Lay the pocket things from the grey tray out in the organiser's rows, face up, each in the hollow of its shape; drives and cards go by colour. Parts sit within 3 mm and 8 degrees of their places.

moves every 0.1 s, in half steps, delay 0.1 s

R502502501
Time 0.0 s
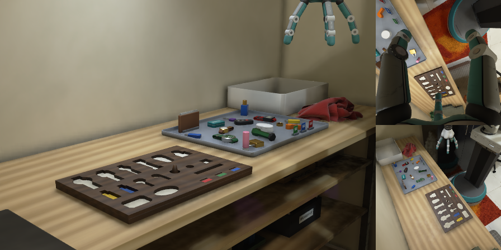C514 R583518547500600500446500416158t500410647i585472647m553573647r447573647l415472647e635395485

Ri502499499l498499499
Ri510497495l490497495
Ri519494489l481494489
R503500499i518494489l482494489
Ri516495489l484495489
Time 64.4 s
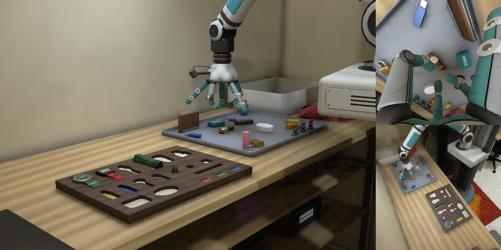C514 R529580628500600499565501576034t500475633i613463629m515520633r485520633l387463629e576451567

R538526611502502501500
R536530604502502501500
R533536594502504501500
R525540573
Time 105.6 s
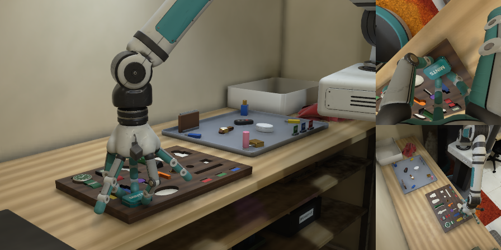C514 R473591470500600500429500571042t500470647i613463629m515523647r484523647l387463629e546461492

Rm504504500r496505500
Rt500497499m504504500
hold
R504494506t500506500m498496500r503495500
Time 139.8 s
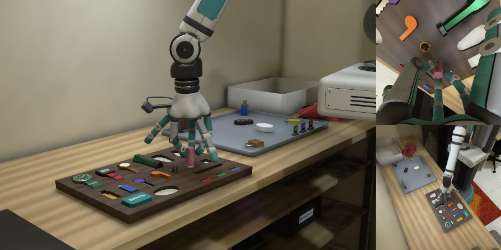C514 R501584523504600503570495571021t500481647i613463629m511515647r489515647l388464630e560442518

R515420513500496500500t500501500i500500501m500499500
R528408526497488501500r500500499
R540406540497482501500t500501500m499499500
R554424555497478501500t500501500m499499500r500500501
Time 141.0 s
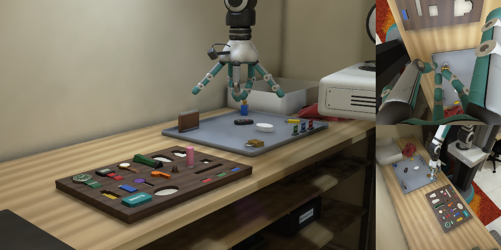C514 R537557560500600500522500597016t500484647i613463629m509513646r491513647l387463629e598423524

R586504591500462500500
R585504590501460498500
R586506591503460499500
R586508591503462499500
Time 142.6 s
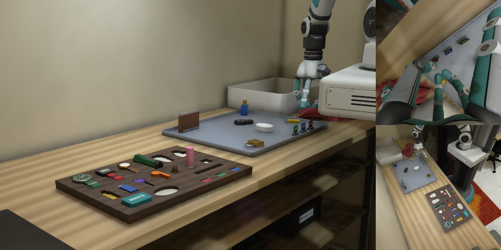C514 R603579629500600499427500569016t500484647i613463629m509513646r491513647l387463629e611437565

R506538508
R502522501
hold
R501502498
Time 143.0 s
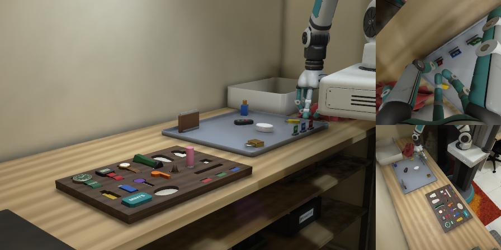C514 R605586631500600500426500567016t500484647i613463629m509513646r491513647l387463629e611442572

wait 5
R499502497
hold
hold
hold
R501504496
R501508496
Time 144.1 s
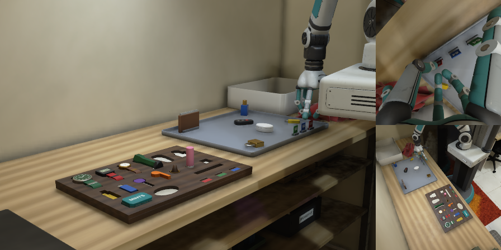C514 R605586631500600500426500567016t500484647i613463629m509513646r491513647l387463629e611442572

R501512496
R501512498
R501512498
R501512498
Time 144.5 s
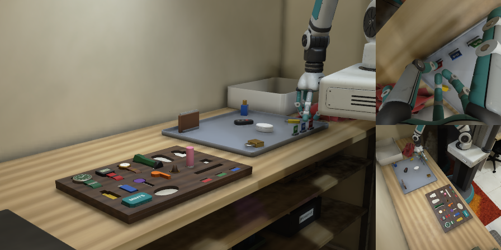C514 R605588630500600500426500567016t500484647i613463629m509513646r491513647l387463629e611443573

R501512498
R500512500
R500512500
R501514498
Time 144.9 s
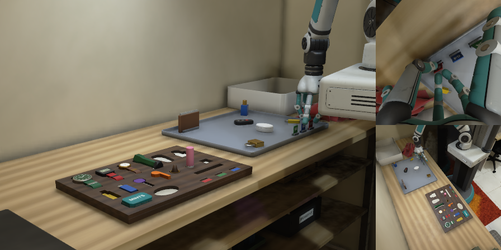C514 R605590630500600500426500567016t500484647i613463629m509513646r491513647l387463629e611444574

hold
hold
hold
Rt500503500m499498500r502497500
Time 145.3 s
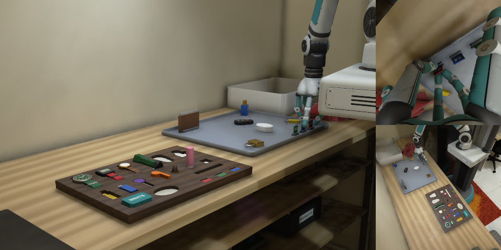C514 R605592630500600500426500567016t500484647i613463629m509513646r491513647l387463629e610445575

Rt500505500m497496500r503495500
Rt500505500r504495499
Rt500505500m497496500r504495499
Rt500505500m497496500r504494501
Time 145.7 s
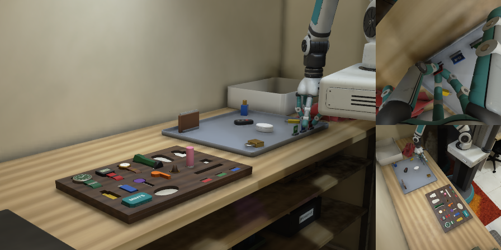C514 R605592630500600500426500567007t500489647i613463629m508510647r493509647l387463629e610445575

Rt500505500m496496500r504495502
Rm495494502r505495501
Rt500503498i499500500m495495499r504496496
Rt500504497i497501503m496496495r506494495l505501504
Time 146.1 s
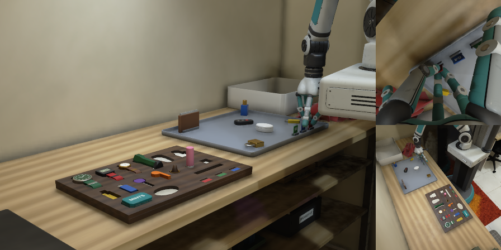C514 R605592630500600500426500567003t500492648i613463629m507508651r494507651l387463629e610445575

Ri495502504r505495494l506502505
Ri496501503l506502505
Ri497501503r505495496l505502504
R501498498i494502504l505502504
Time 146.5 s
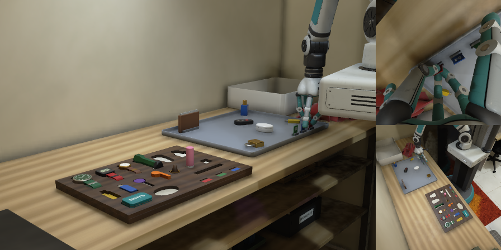C514 R605592630500600500426500567002t500492647i607465634m507507648r494507649l393465634e610445575

R501494498i494502504l505501504
R501490498i496501503l504501503
R501486498i497501502l504501503
R497474495
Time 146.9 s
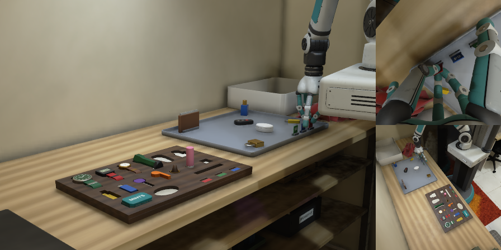C514 R605590630500600500426500567002t500492647i602467638m507507648r494507649l398467638e611445574

R490462484
R474452462
R457454438
R441468416
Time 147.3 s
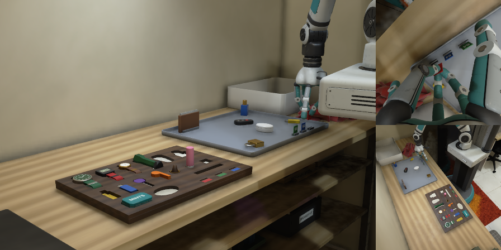C514 R601581625500600500426500567002t500492647i600467639m507507648r494507649l400467639e610439568

R432484405
R429496402
R427500399
R427502399
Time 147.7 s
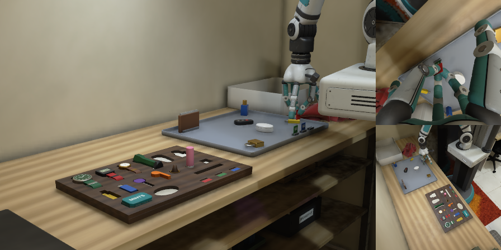C514 R586578605501600501426500567002t500492647i600467639m507507648r494507649l400467639e604431555

R429502400
R429502402
R429502402
R427502401
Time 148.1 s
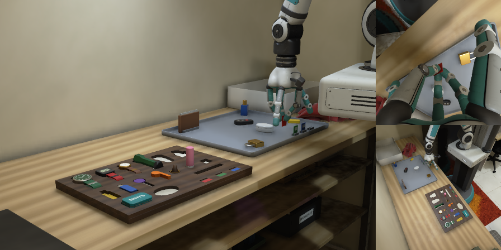C514 R570578584501600501426500567002t500492647i600467639m507507648r494507649l400467639e598428544

R427502401
R427502401
R427504401
R427504401
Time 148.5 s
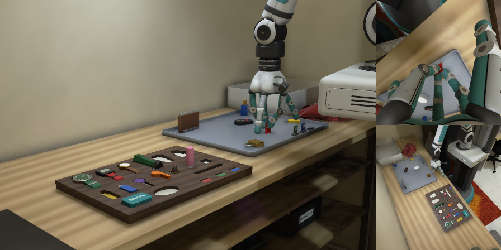C514 R554578562501600501426500567002t500492647i600467639m507507648r494507649l400467639e592427534

R427504401
R427506401501502498500r504494497
R427506401501502496500
R427506401502500494500
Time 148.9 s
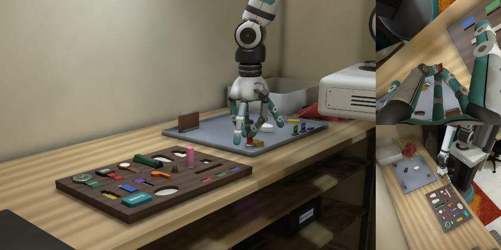C514 R539579541503600502426500568002t500492647i600467639m507507648r494506649l400467639e585428526

R426508403502500494500
R424510402502500494500
R426510403502500492500
R431512408504500493500
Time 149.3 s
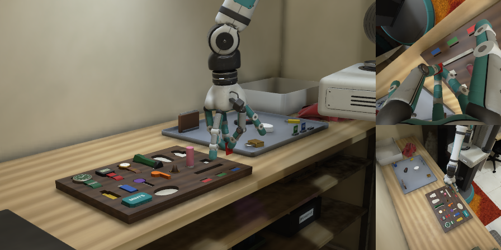C514 R523580520508600505426502568002t500492647i600467639m507507648r494506649l400467639e574432517

R438514417504500495500
R450514432502500494500
R462514448502500494500
R477516467
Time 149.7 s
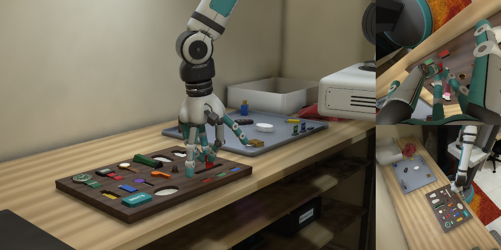C514 R510582503513599508427504568002t500492647i600467639m507507648r494506649l400467639e563439507

R488516484
hold
R501504498
hold
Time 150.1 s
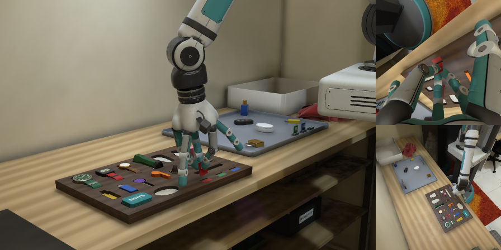C514 R508585500514599509427504568002t500492647i600467639m507507648r494506649l400467639e559443504

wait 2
R504500501
R505500504
hold
R503500503
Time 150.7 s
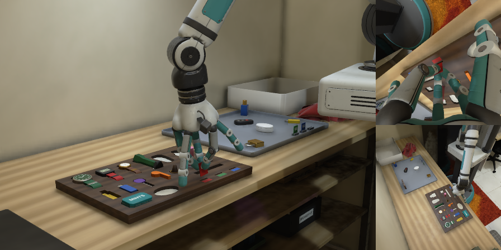C514 R508585500514599508427504568002t500492647i600467639m507507648r494506649l400467639e559442505

hold
hold
R503502499505498504500
R503502499512496508500
R504500499513496511500
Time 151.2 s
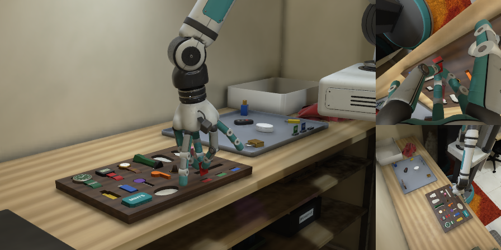C514 R508585500513599510426503568002t500492647i600467639m507507648r494506649l400467639e560442504

R505500497512496510500
R504500499508498507500
hold
hold
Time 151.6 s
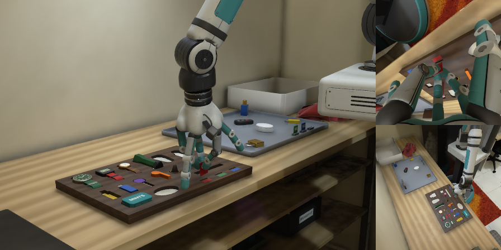C514 R508585500506598518425493565002t500492647i600467639m507507648r494506649l400467639e561441501

R502502501
hold
R502506501
R502510501498500499500
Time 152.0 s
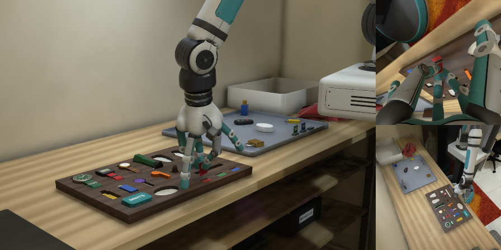C514 R508585500506598519425492565002t500492647i600467639m507507648r494506649l400467639e561441501

R502512501
R502512501
R502510501
R502508501
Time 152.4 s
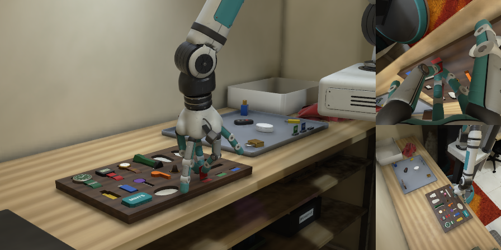C514 R508587500507598518425493566002t500492647i600467639m507507648r494506649l400467639e560442501

hold
R501504498499500502500
R502504501494500506500
R507506504488500511500
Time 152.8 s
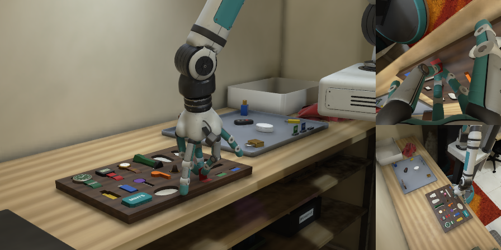C514 R508588500506598517425493566002t500492647i600467639m507507648r494506649l400467639e559443501

R510508507487500515500
R508508507487500515500
hold
R502502501497500503500
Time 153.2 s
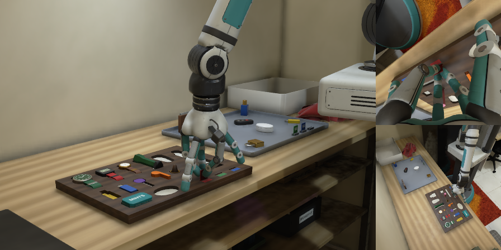C514 R509590501497600509426492566002t500492647i600467639m507507648r494506649l400467639e562441504

R502502501
hold
Rt500503498m497497498r503496497
Rt500501499m499499499r501499499
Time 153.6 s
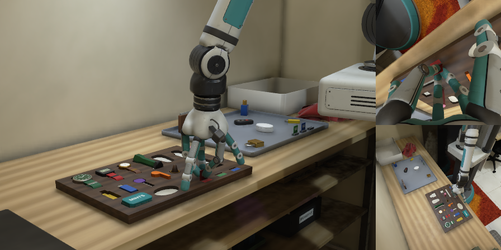C514 R509590501496600508426492566002t500492647i600467639m507507648r494506649l400467639e562440505

Rt500499500m500501500r500501499
Rr499501499
Rt500499500m501501500r499501499
Rt500499500r499501499
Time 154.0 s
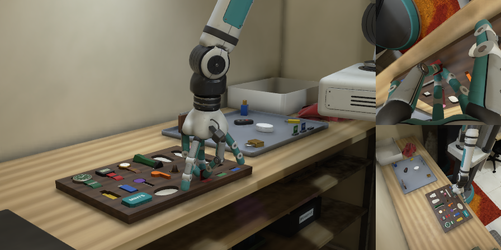C514 R509590501496600508426492566005t500491647i600467639m507508648r493507649l400467639e562440505

Rt500497500m502502500r498503500
Rt500494500i504499497m503505499r496506499l496499497
Rt500494500i508497494m502504499r497505499l492497494
Ri509497493r499504499l490497492
Ri508498494m500501500l491497493
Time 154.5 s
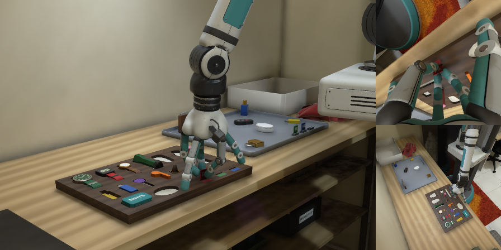C514 R509590501496600508426492566014t500486647i603466637m510512647r490511647l397466637e562440505

Ri506498495
Rl497499497
Rl499500499
hold
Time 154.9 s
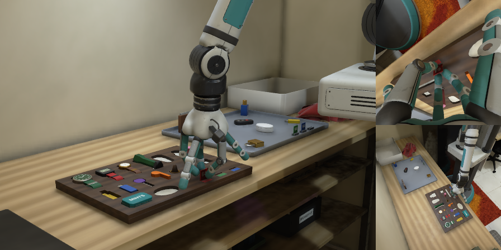C514 R509590501496600508426492566017t500484647i611464630m510513647r490513647l388463630e562440505

Ri501500499l496499497
hold
R504498501t500498500m500501500l498499498
R504488506t500495500m503504500r497504500
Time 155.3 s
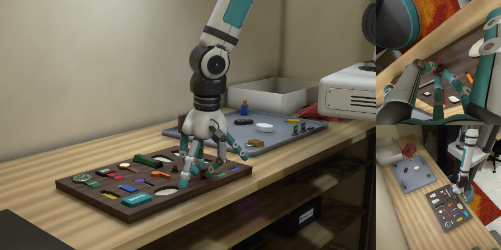C514 R509590501496600508426492566017t500484647i612463630m510513647r490513647l388464630e562440505

R508476513498502499500t500492500m505507500r495506500
R519474538498504499500t500490500m506509500r494509500
R532478563496506499500t500489500m507510500r493510500
R546488586496508499500t500489500m507510500r493510500
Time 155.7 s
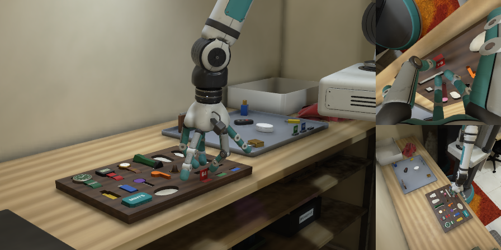C514 R511586505496600507427493568030t500476647i613463629m514518646r486518647l387463629e565437507

R552496599496508499500
R554502606499510497500
R554502608499510497500
R556502606499510497500
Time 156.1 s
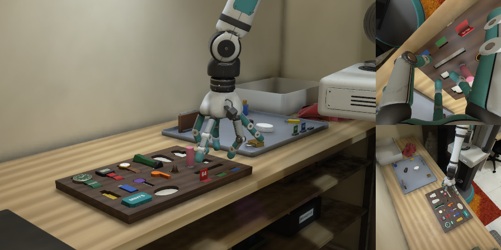C514 R521584525498600504431495572053t500466647i613463629m520527646r480528647l387463629e571433518

R556502606498510499500
R556502608498510499500
R554502608499510497500
R554506606497510497500
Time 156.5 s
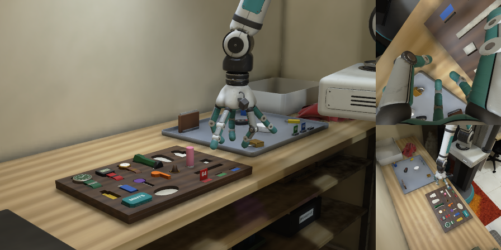C514 R533584548499600502436498577054t500465647i613463629m521528647r480528647l387463629e576432530

R554508606499508497500
R552512601501508498500
R547514591500508500500
R539516575500508500500
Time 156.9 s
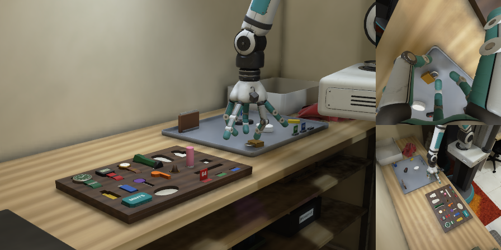C514 R544585570500600500442500581054t500465647i613463629m521528647r480528647l387463629e581433542

R531516560503506499500
R519518538
R511518518
R504512506
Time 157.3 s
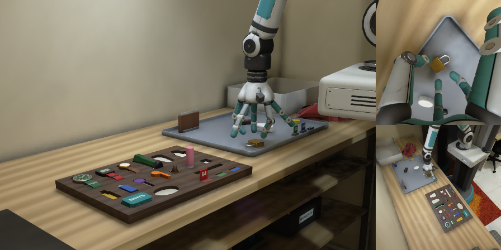C514 R551589583500600500445500584054t500465647i613463629m521528647r480528647l387463629e582436550

R501506503
R500502500500502500500
hold
R503502499
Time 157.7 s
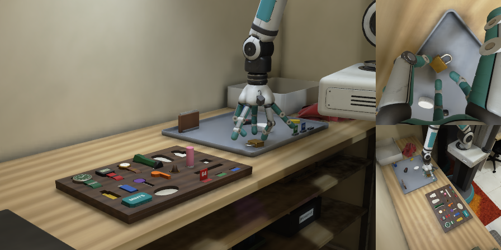C514 R551590584500600500446500584054t500465647i613463629m521528647r480528647l387463629e581437552

R503506499
R500512500
R500514500
R502514501
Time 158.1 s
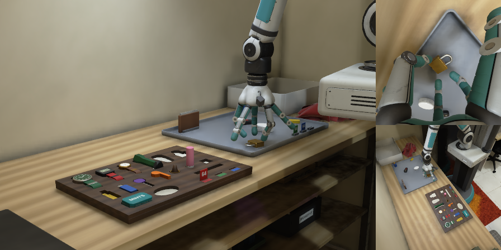C514 R551591583500600500446500584054t500465647i613463629m521528647r480528647l387463629e581438552

R502512501
R503512499
R503512499
R502512501
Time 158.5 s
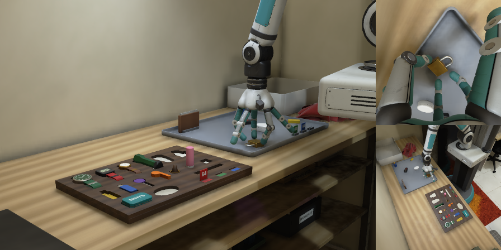C514 R551594584500600500446500584054t500465647i613463629m521528647r480528647l387463629e579439554

R500508500
hold
hold
hold
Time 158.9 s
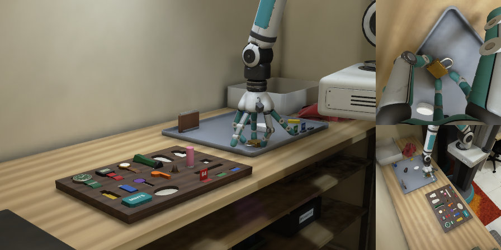C514 R551595583500600500446500584054t500465647i613463629m521528647r480528647l387463629e578440554

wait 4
Rt500508500m495494500r505493500
hold
Rm496494500
Rt500504500m498496500r503496499
Rt500506499m497495499r504494498
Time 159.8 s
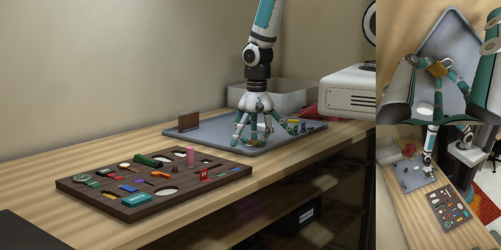C514 R551595583500600500446500584043t500471647i613463629m517524647r483524648l387463629e578440554

Rt500509498m495493498r505492497
Rt500510496m494491497r506490496
Rt500512495m494490497r507489495
Rt500513493m494490495r507488494
Rt500514492m494489495
hold
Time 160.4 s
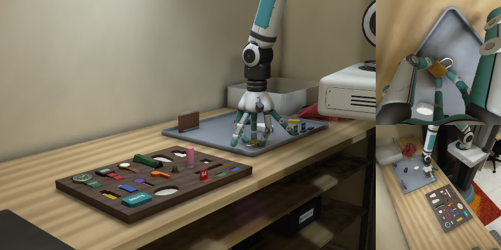C514 R551595584500600500446500584039t500472647i613463629m515522648r485523647l387463629e579440554

hold
R496486494500506500500
R483470488500514500500
R459464472500532500500
